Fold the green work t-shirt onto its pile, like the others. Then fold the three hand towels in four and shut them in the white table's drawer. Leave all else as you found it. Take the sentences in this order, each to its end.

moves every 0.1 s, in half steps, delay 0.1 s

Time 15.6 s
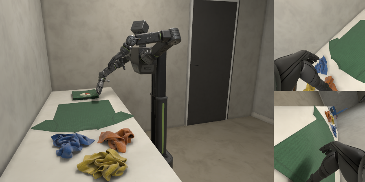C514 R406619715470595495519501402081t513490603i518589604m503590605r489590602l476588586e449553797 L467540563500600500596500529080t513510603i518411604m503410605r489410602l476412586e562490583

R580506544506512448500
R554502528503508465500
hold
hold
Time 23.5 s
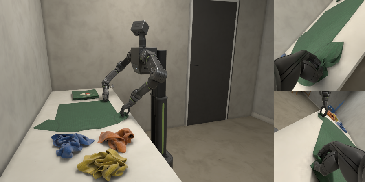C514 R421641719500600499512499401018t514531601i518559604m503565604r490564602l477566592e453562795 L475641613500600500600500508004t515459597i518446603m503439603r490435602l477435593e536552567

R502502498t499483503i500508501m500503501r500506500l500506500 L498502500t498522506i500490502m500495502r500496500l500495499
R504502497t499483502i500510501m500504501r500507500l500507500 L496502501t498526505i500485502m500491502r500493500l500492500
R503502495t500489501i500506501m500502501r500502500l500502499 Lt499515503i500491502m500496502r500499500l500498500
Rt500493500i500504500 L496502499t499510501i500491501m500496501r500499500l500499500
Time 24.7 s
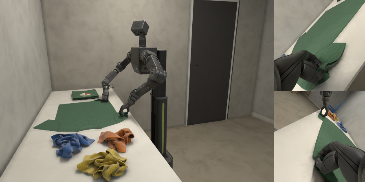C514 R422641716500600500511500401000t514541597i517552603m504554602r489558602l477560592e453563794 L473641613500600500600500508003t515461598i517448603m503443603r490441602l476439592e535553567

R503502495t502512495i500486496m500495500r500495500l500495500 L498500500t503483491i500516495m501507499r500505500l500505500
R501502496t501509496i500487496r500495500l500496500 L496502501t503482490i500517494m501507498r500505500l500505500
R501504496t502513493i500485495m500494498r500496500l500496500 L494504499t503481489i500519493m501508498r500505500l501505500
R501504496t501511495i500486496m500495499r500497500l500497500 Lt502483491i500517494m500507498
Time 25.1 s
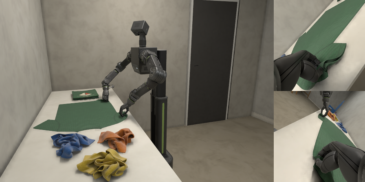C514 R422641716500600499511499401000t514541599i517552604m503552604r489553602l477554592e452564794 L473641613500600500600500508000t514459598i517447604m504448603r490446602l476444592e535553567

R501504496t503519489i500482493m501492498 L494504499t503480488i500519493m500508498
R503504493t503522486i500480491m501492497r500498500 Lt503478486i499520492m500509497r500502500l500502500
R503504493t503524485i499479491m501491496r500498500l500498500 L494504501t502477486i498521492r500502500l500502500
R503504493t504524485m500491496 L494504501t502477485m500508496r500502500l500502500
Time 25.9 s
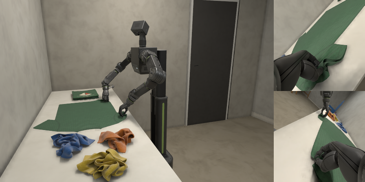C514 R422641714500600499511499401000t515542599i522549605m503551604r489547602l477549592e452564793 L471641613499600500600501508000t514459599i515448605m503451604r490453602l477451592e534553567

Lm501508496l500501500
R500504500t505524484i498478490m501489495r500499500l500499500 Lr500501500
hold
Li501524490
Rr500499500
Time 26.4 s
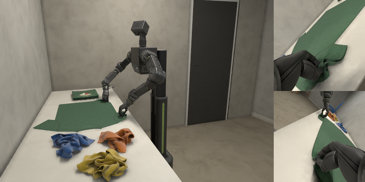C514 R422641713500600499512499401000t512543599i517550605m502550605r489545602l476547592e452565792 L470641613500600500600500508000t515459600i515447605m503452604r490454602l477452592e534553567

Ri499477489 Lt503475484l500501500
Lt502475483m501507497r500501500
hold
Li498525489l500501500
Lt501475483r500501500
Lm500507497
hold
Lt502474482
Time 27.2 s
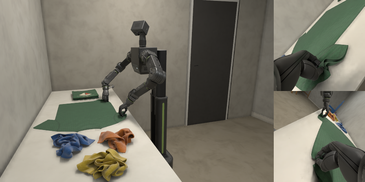C514 R422641713500600499511499401000t513543600i519550605m502550605r489544602l476546592e452565792 L470641613500600500600500508000t516458600i517447606m503455603r490455602l477454592e534553567

R500502502 L500498500
R500496502 L500490498500500498500i499526489r500501500l500501500
R500488500502500500500 L496474499499500496500
R498478498 L491460498501500494500t502474482
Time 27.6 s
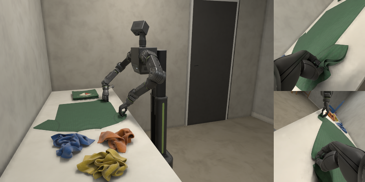C514 R422640713500600500512500401000t513543600i519550605m502550605r489544602l476546592e452565793 L470640613500600500600500508000t516458600i517447606m502456603r490456602l477454592e534553567

R494470499t505525483l501499500 L487446498500500492500t502473482i499527488m502507497
R491464498 L483436495500500490500r500501500l500501500
R485460497 L474432493500500490500t502473481m501507496
R480460494m502488495 L466432490502500489500t502472480i499528487
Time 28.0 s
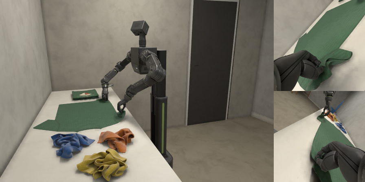C514 R421636713500600500512500401000t513543600i519551605m502550605r489544602l477546592e451563793 L468631612505600500600495508000t516458601i517447606m504455604r490457602l476455592e533549566

R476462492r500499500 L457434488502500489500m500508495
R470464492i497476489 L450438485502500489500m501508496
R468466492 L444442482500500490500
R466468490 L440448483500500492500
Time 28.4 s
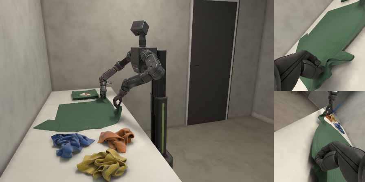C514 R416629712500600500511500401000t513543600i519551606m503550605r489544603l477545592e449561793 L460620610511599501599489508000t517458601i518447606m504455604r490457602l476456592e531545564

R464472491t505526482l500499500 L437452482500500492500
R461474489m501488494 L433456482500500492500
R461478487 L431462481500500492500
R459480488i497475488r500499499 L429468479500500492500
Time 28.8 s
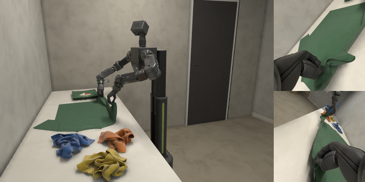C514 R410625710500600500512500401000t514543600i519551606m504550606r489544603l477545592e447561791 L450613607516599501598484508000t517458601i518447606m504455604r490457602l476456592e525545564

R457482488m500487494 L427472479500500492500
R457484488 L426476478500500492500
R457486488r500499500 L424482478500500492500e433512511
R457490488 L424486478501500494500e433510513
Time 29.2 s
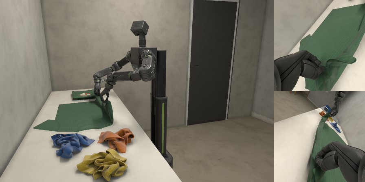C514 R403622708501600500512500401000t513543600i518551606m503550606r489543602l477545592e443561787 L437608603522598502597478508000t517458601i518447606m504455604r490457602l476456592e516548565

R455494488 L424492478
R455498488 L424498478
R455500488 L424504478
R457500488 L424506478
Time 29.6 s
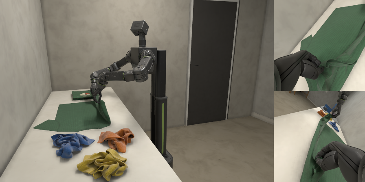C514 R395621706501600500512500401000t513543600i518551606m502550606r489543602l477545592e440563782 L424607599524597502597475508000t517458601i518447606m504455604r490457602l476456592e506550567

R457502486500500502500 L426510478
R457506488 L426514478
R459510488 L428522477
R459514488 L431530479
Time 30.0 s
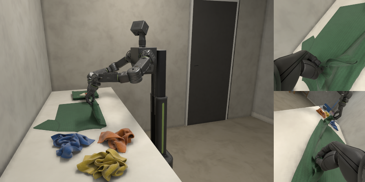C514 R387622703500600500512500401000t513543600i518551606m502550606r489543602l477545592e436564776 L412609595525597502597475508000t517458601i518447606m504455604r490457602l476456592e496552572

R461518489 L435538480
R464522491 L437544482
R466524490 L442550483
R470528492 L448556484
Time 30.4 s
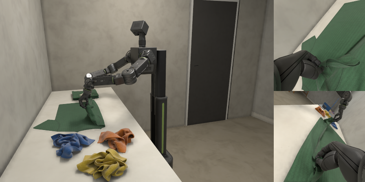C514 R380625702500600500512500401000t513543600i518551606m502550606r489543602l477545592e433565768 L400616592525597503597475507000t517458601i518447606m504455604r490457602l476456592e487556578

R474532493 L457560486
R480534494 L466564490
R487534496 L476564492
R491532498 L485560495
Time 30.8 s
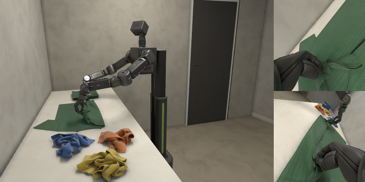C514 R376631700500600500512500401000t513543600i518551606m502550606r489543602l477545592e431567761 L392626590524597503597475507000t517458601i518447606m504455604r490457602l476456592e478559586

R496526499 L491550498
R498520500 L498540498
R500512500 L500526500
L502512500498500500500
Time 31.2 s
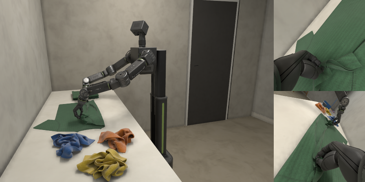C514 R374636700500600500512500401000t513543600i518551606m502550606r489543602l477545592e431569757 L390634589524597502597476508000t517458601i518447606m504455604r490457602l476456592e474563592

hold
hold
L502498502
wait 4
L505496503
hold
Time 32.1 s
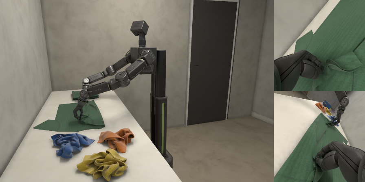C514 R374636700500600500512500401000t513543600i518551606m502550606r489543602l477545592e431569756 L390635589524597502597476508000t517458601i518447606m504455604r490457602l476456592e473563593

hold
hold
R492500500 L500500500
R483502497 L498504498
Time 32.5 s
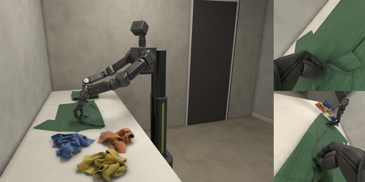C514 R374636700500600500512500401000t513543600i518551606m502550606r489543602l477545592e431569756 L391635589524597502597476508000t517458601i518447606m504455604r490457602l476456592e474563593

R475504495 L495504497
R473506495 L495506497
R471506495 L496504499502500500500
R475504497 L498504498
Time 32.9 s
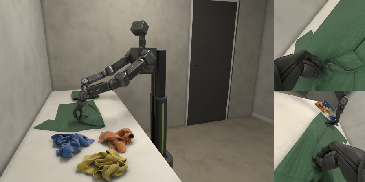C514 R370637699500600500512500401000t513543600i518551606m502550606r489543602l477545592e429568750 L390636589524597502597476508000t517458601i518447606m504455604r490457602l476456592e472563594

R485502497500500500500 L498502498
L500500500
hold
hold
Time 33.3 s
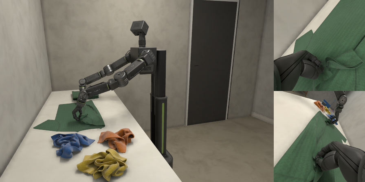C514 R367638698500600500512500401000t513543600i518551606m502550606r489543602l477545592e426565740 L389637588524597503597476508000t517458601i518447606m504455604r490457602l476456592e471563596

hold
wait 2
R506496501
R507494503
hold
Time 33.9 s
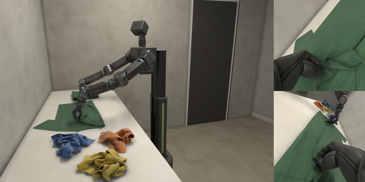C514 R367638698500600500512500401000t513543600i518551606m502550606r489543602l477545592e426565740 L389637588524597503597476508000t517458601i518447606m504455604r490457602l476456592e471563596

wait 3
Rt505524484i498477489m502488494 Lt501475483i498526489m500507496
R504498501t502511495i499484494m501492497r500501500l500502500 Lt499487493i499519493m500504498r500498500l500498500
Rt500493502i499495498m501498499r500505500l500506500 L502496502t496505502i499508498m499497501r500494500l500495500
R503498504t499487504i499498499m500499499r500506500 L500496502t495512503i499504499m500495501r500493500l500494500
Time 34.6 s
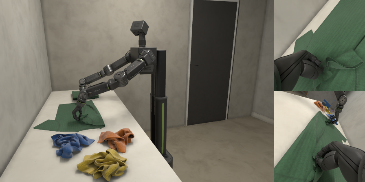C514 R367638699500600500512500401000t513543600i519551606m503550606r489543602l477545592e427565741 L389637588524597503597476508000t517459601i519447607m504455604r490457602l476456592e471563596

R503498506t499481504i498502499m500503499r500508500l500506500 L498496500498500500500t494517503i499501498m500492501r500492500l500492500
R503498507t499483503r500506500l500506500 L498498500t495516502m500492500r500494500
R503498507t500490501i499505500m500505500r500506500l500506500 L498498500t498509501i500497499m500495500r500496500l500495500
R502496508i500505500m500505500r500505500l500506500 L496498501t500505500i500495500m500495500r500495500l500494500
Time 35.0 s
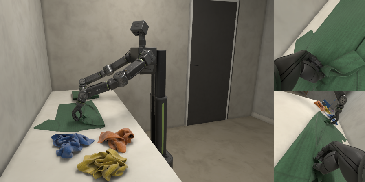C514 R366638699500600500512500401013t512526604i518552605m503552605r489551602l477552592e426565741 L388637588524597502597476508012t512473604i518449605m504448605r490449602l476447592e470563597

R502496508t500498500i500505500m500505500r500505500l500505500 L494496499t501503500i500494501m500496500r500494500l500494500
R502496510t500496500i500506500m500506500r500506500l500506500 L491494498499500504500t501504500i500493501m500495500r500493500l500493500
R502496512l500505500 L489494498499500506500m500496500
R501494514t500494500i500506500m500506500r500506500l500506500 L487492498498500509500t500506500i500494500m500494500r500494500l501494500
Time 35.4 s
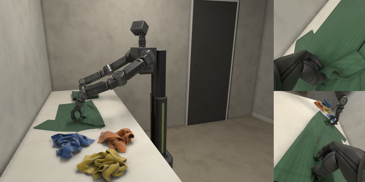C514 R366638700500600500512500401024t512521605i518557605m503558605r489558602l477559592e426565740 L386637587524597502597476508024t512479604i518443605m504442605r490442602l476441592e468563599

R501492514t500496500i500503500m500503500 L489490496500500508500t500504500i500496500m500496500r500497500l501497500
R503490514t500493500i500507500m500506500r500507500l500506500 L491486496500500508500t500507500i500493500m500493500r500493500l500493500
R502480512500506500500t500496500i500503500m500503500r500503500l500504500 L495474497498498511500t500503500i500497500m500497500r500497500l500497500
R504464509500516500500t500493500i500506500m500506500r500506500l500505500 L504458499497494515500t500507500i500494500m500494500r500494500l500494500e534492446
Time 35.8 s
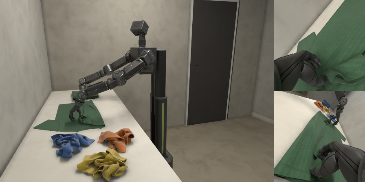C514 R365637702500600500512500401034t512516605i518562605m503563605r489563602l477565592e426564741 L384636587520598501598480508034t512484604i518438605m504437605r490437602l477436592e467562600

R503442507500528502500t500497500i500503500m500503500r500503500e510498596 L513438504498490519500t500503500i500497500m500497500r500497500l500497500
R505420505498536502500t500494500i500506500m500506500r500506500l500504500 L524416508498488521500t501506500i500494500m500494500r500494500l500496500
R507410503498540500500t500497500i500503500m500503500r500503500l500504500 L531406510499488518500t501503500i500497500m500497500r500497500l500497500
R506412501498542498500t500496500i500504500m500504500r500504500l500502500 L532408510499486515500t500504500i500496500m500496500r500496500
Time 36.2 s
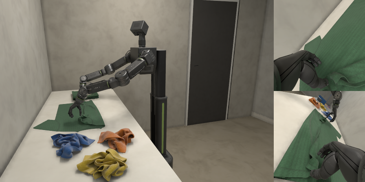C514 R365629704499600501499501400046t512510605i518569605m503569605r489569602l477571592e428564756 L384627587510599500599490513046t512490605i518431606m503431605r490431602l477429592e475560589

R504418499498544498500t500497500i500503500m500503500l501501500 L531416510500484510500t500503500i500497500m500497500r500497500l500498500
R500426498498546500500 L530424508499484506500l500498499
R500432498498542500500m500502500r500502500l500501500 L528432509499486504500t500502500
R500442500498538500500i500501500 L528442509501488504500
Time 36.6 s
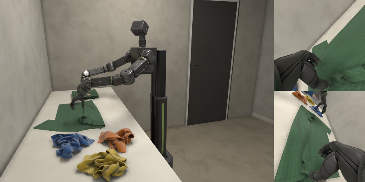C514 R365617704500600500477500403054t512506605i518573605m503573605r489573602l477573592e430560768 L388614588503600500598497520054t513494605i518427606m503427605r490427602l476426592e484556580

R500452500500532500500t501499500l500501500 L524454508501490504500i500499500m500499500r500499500l500497499
R502464500500524500500l500501500 L520466506500492502500t500501500
R502476500500516500500l500502500 L513478504500494502500
R502488500
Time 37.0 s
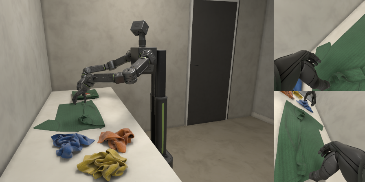C514 R365607704499600500456500410056t513505605i518574605m503574605r489575602l477575592e430557773 L393605589501600500596500527056t513495605i518426606m503426605r490426602l477426592e488554576

L504494501500498500500
hold
hold
hold
hold
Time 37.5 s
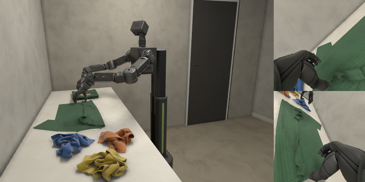C514 R365606704500600500453500412057t513505605i518574605m503574605r489575602l477575592e430556773 L393603590500600500596500529057t513495605i518426606m503426605r490425602l477425592e489554576

hold
hold
R500500500
hold
hold
R502498500
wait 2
R502502500500504500500 L507502503t500497500i500501500m500501500r500501500l499500500
R502508502500506500500t500499500i500501500m500501500 L510504508500502500500t501489500i499505500m500503500r500504500l500502500
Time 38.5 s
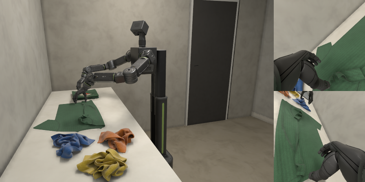C514 R364606703500600500452500412057t513505605i518574605m503574605r489575602l477575592e430556773 L393603590500600500596500529057t513495605i518426606m503426605r490425602l477425592e489554576

R502516502500510500500e500502498 L515510513t500497500i500504500m500504500l500502500
R502524502500514500500r500501500l500502499e500504498 L519516517500504500500t500489499i500506500m500504500r500506500l500504499
R502532502500520500500 L525524522500506500500t499500500i500501500m500502500r500501500l499497499
R502540500500522500500t500499500i500501500m500501500l500503499 L527532525500506500500t500497500i500505500m500505500r500505500l499502499
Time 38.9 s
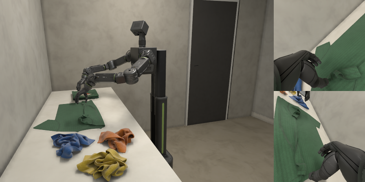C514 R364608704500600500448500414058t513504605i518575605m503575605r489575602l477575592e431557773 L395605591500600500596500528046t513489605i518430606m503429605r490430602l478430593e490554575

R502546500500524500500 L529540525500506500500t500499500i500505500m500505500r500505500l500502499
R502550500500526500500t500499500i500501500r501501500 L527544525500506500500t500496500m500507500l500506500e512510500
R504552499500526500500t500499500 L527550523500506500500t500496500i500506500r500505500e513514502
R504554501500526500500t500499500i500501500m500501500r500501500 L525552524500508502500t500496500i500506500m500507500r500505500l500507500
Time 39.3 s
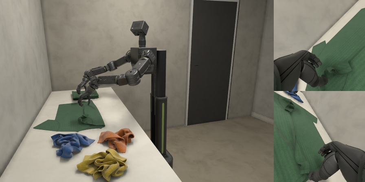C514 R364616703500600500437500422059t513504605i518575605m503576605r489576602l477577591e431559773 L399611595500600500597500525037t513485604i518436606m503435605r490435602l477433592e493557575

R502554502498526500500 L525556522500508500500t500496500i500506500r500506500l500504500
R502556502500528500500l500501500 L524558520500508500500t500494500i500506500m500506500r500506500l500505500
R502556500500526502500 L522562518500510500500t500496500i500506500m500505500r500506500l500505500
R504558501500526502500 L519566517500512500500t500494500i500506500m500505500r500506500l500507500
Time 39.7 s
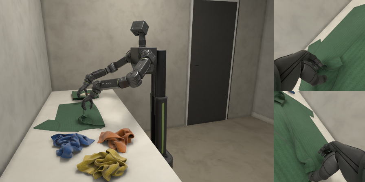C514 R364625704501600500426500433061t513503605i518576605m503576605r489576602l477577591e433564771 L403620599500600499598500520025t513480605i518443606m503442605r490441602l477438592e495560576

R504554501500522502500 L517564515500512500500i500506500m500505500r500506500
R504548501500520500500 L514558511500510500500t500496500i500506500m500505500r500506500l500506500
R504538501500516500500 L512546510t500495500m500505500r500505500l500506500
R504528501500512500500 L509536506500506500500t500495500m500504500
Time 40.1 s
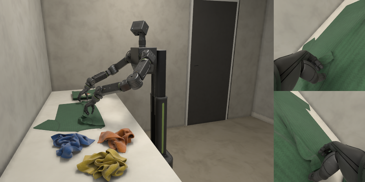C514 R365635704500600500417500445061t513503605i518576605m503576605r489576602l477578591e435569768 L406632601500600500599500513012t513474605i518451606m504449605r490450603l477447592e496564577

R504516501 L505522503t500496499i500503499m500501500
L504510501t501486495i499507497m500504498
R502500500 Lt500499500i500499500m500501500
hold
